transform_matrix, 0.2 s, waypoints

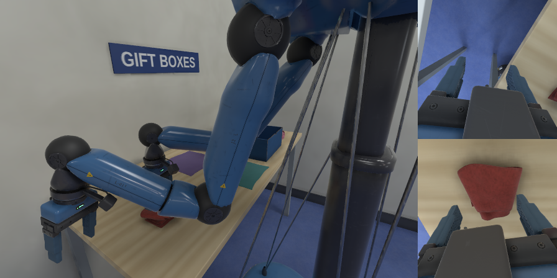R 404 238 82, 0 1 -100, 15 -99 -1, 94. L 402 497 113, 14 14 -98, 28 -96 -10, 70. Base. Camera -75 598 471, 56 -77 -31, -82 -58 -4
right matrix: 0.988 0.153 0.001 0.404 0.153 -0.988 0.006 0.238 0.002 -0.006 -1.000 0.082; gripper: 0.094
left matrix: 0.951 0.278 0.135 0.402 0.260 -0.956 0.139 0.497 0.168 -0.097 -0.981 0.113; gripper: 0.070
base: 0.000 0.000 0.000

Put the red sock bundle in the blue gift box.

right matrix: 0.990 0.138 0.000 0.404 0.138 -0.990 0.005 0.231 0.001 -0.005 -1.000 0.076
left matrix: 0.951 0.278 0.135 0.403 0.260 -0.956 0.139 0.497 0.168 -0.097 -0.981 0.113
